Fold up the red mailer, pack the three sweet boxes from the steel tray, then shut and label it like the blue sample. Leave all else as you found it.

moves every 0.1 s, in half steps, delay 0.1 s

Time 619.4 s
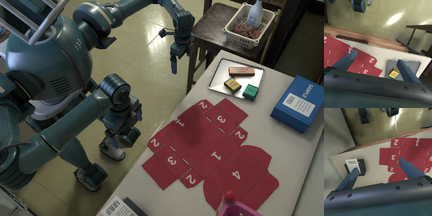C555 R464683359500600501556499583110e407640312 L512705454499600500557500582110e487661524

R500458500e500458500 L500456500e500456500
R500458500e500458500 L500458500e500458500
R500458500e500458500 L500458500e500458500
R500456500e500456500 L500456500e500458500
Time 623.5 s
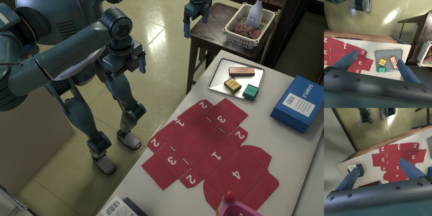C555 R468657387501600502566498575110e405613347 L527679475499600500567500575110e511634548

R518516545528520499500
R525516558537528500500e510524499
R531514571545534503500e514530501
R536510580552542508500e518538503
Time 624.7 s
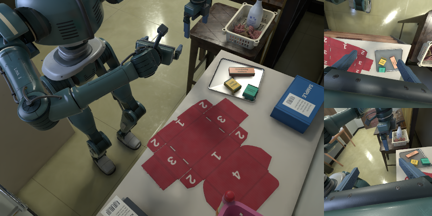C555 R500651430531530590588527461110e415646351 L527678475499600500567500575110e511634548

R618496452614570584500
R615526428618568588500
R612554415618564585500
R603578412615562580500
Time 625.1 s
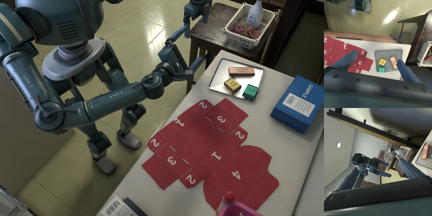C555 R525653419570491571526596487110e416663358 L527678475499600500567500575110e511634548

R586606413610562576500
R563636418609560575500
R540656425605560570500
R524644428584560559500e505550557
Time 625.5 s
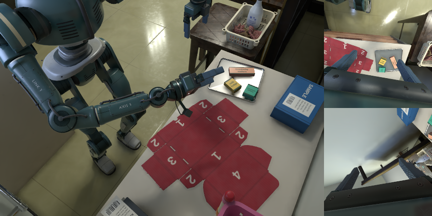C555 R542678401597500526483576563110e416678370 L527679475499600500567500575110e511634548

R513620430562560549500e511532549
R499606432551560543500e514526546
R485604444546556540500
R471600458541552538500
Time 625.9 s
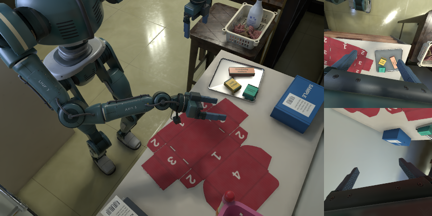C555 R544704386594532490499533594110e419684380 L527679475499600501567500575110e511634548

R461600471539548538500
R456592483535544533500
R454582493531538532500
R455570500525534529500
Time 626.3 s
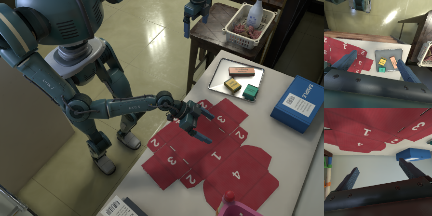C555 R535725381575561474527509596110e420688389 L527679475499600500567500575110e511634548

R457558506521528524500
R463546506517522520500
R471536507513518515500
R478524506508512512500
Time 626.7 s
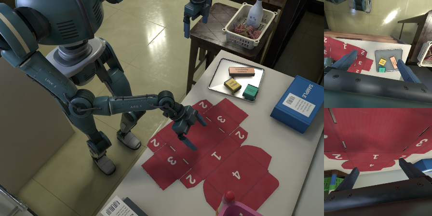C555 R527737381557577471545501589110e421689393 L527678475499600500567500575110e511634548

R487512503504506507500
R496504501501502502500
R500500500
hold
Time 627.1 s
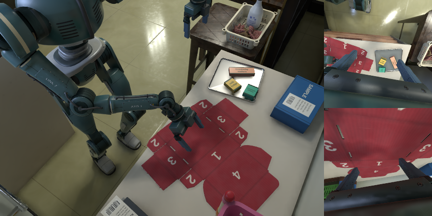C555 R524740382553580471549500587110e421689394 L527679475499600500567500575110e511634548

hold
L504516483494512500500
L508532464490522498500
L510542451487530498500
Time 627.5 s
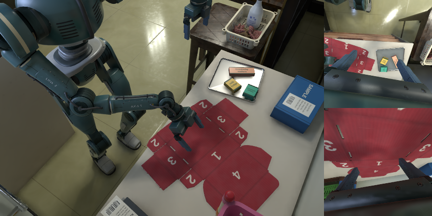C555 R524739382553580471549500587110e421689394 L528682471500600497572502569110e512635546

L512544447486534499500
L512546447485534498500
L512548447485534498500
L511548445485536498500
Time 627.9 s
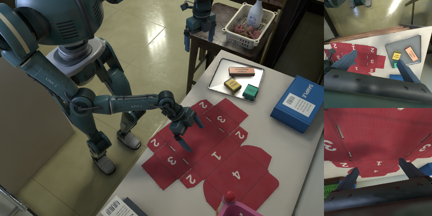C555 R524739382553580471549500587110e421689394 L531692460499599486588508548110e515638541

L511546445485536498500
L511546445483534499500
L511546445485534498500
L509546447483534496500
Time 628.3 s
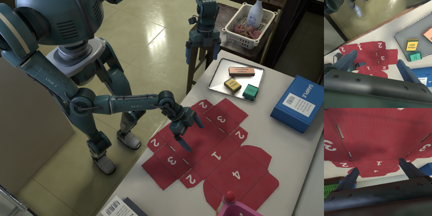C555 R524739382553580471549500587110e421689394 L533702448495597476597511522110e518644534

L509546447483536496500
L510546448485536498500
L509546447485534498500
L509546447485534498500
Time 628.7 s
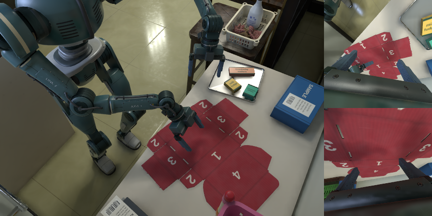C555 R524739382553580471549500587110e421689394 L535713436488593466599510494110e520650526

L510546448485534498500e507526454
L510546448485534498500
L509544447485536498500
L508546448485536498500
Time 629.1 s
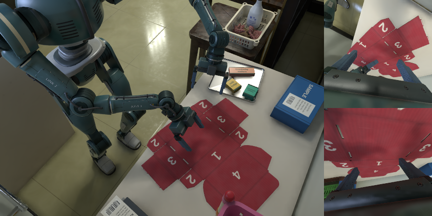C555 R524739382553580471549500587110e421689394 L537722426481590460595507471110e521655518

L507546451485534498500
L507540457485530498500
L506532465487524498500
L504518480493514498500
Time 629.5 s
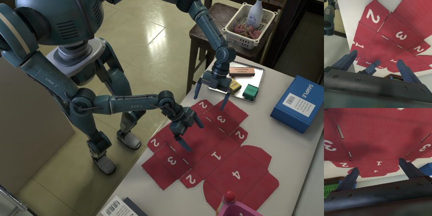C555 R524739382553580471549500587110e421689394 L539731415471585456585501447110e520664503

hold
hold
L500498500
R502504499 L500500500500500500460
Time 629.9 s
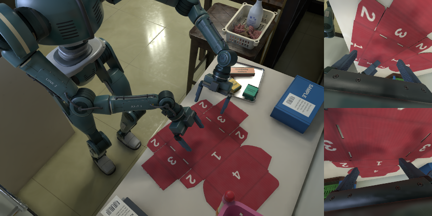C555 R524739382553580471549500587110e421689394 L539732415470585456583500445110e519665502

R505520493 L500500500500500500460
R509536489 L500500500500500500460
R508550488 L500500500500500500460
R506554489 L500500500500500500460
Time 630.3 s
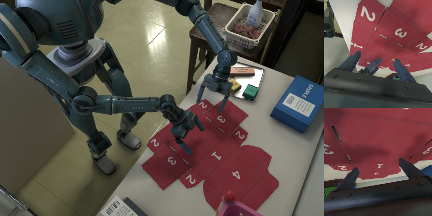C555 R526745380553580471549500587110e423688395 L539732415470585456583500445087e519665502

R503546495 L500500500500500500460
R502532499 L500500500500500500460
R500518500 L500500500500500500460
R492518499 L500502497500500500460
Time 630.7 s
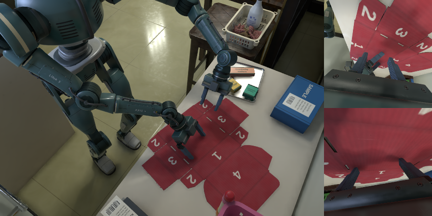C555 R527752380554579471548500588110e427685398 L539732415471585456583500445047e519664502

R476518500502498509500 L492510485501500502460
R453520504505494514500 L482518471503500503462
R432520507507488520500e448532468 L468528454503500503500
R419522508508486525500 L458536441504500505500
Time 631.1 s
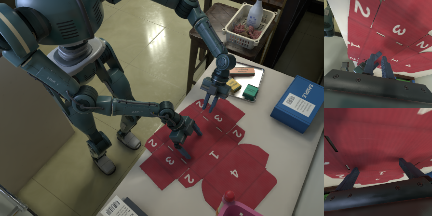C555 R520752381550583475544500590110e420690394 L535735409469585457583502445011e518667496

R416522507508486525500 L457542436504500505500
R413522507507486526500 L457540439504500505500
R413522507507486526500 L466530452
R413522507508484527500 L479520468501498502500
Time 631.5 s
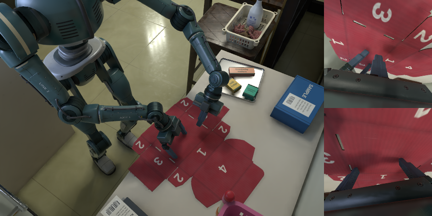C555 R505752382541590485535500594110e408695387 L526743396466585459583506445000e513671482

R413522507508484527500 L491510484
R414522509507486526500
R424522508506488522500
R439522506504490520500
